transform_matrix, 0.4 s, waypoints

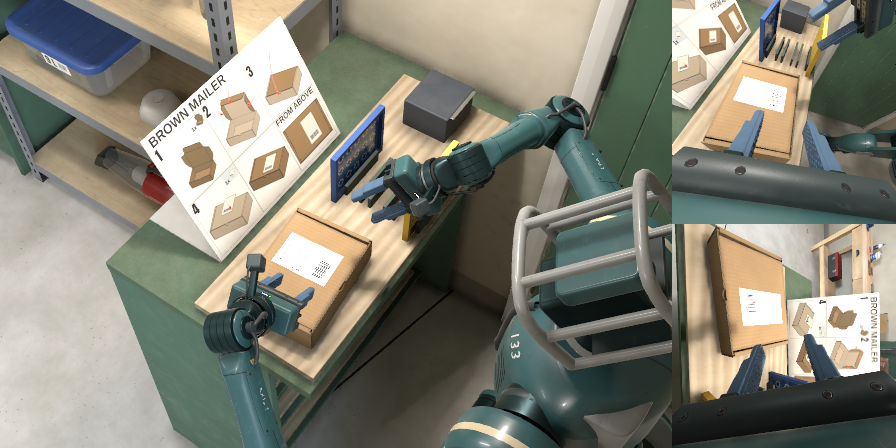R 475 -84 212, 68 40 -62, 60 19 78, 50. L 494 119 191, 8 -82 -57, -99 -10 1, 50. Base. Camera 4 696 1393, 34 -49 -81, -82 -57 0
right matrix: -0.426 0.596 0.681 0.475 0.898 0.187 0.398 -0.084 0.110 0.781 -0.615 0.212; gripper: 0.050
left matrix: 0.069 -0.994 0.079 0.494 -0.566 -0.104 -0.818 0.119 0.822 0.012 -0.570 0.191; gripper: 0.050
base: 0.000 0.000 0.000

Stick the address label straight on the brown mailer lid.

done
